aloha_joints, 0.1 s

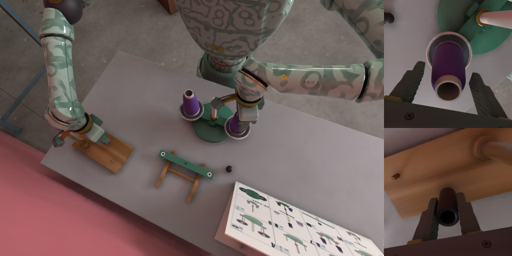R joints 98 28 -111 59 123 -79 62, 631 -253 54, 0 2 -100, -18 -98 -2, 25. L joints 104 47 -105 127 111 -94 44, 406 178 132, 1 0 -100, -91 -42 -1, 65. Torso joints 242. Base. Camera 701 192 748, -31 -22 -93, -41 91 -8
[1.821, 0.823, -1.831, 2.221, 1.929, -1.636, 0.762, 0.59, 1.703, 0.489, -1.943, 1.023, 2.141, -1.387, 1.087, 0.23, 0.242, 0.000, 0.000, 0.000]

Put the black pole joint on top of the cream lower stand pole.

[1.822, 0.823, -1.830, 2.220, 1.932, -1.636, 0.760, 0.65, 1.773, 0.518, -1.931, 1.084, 2.181, -1.464, 1.141, 0.01, 0.242, 0.000, 0.000, 0.000]
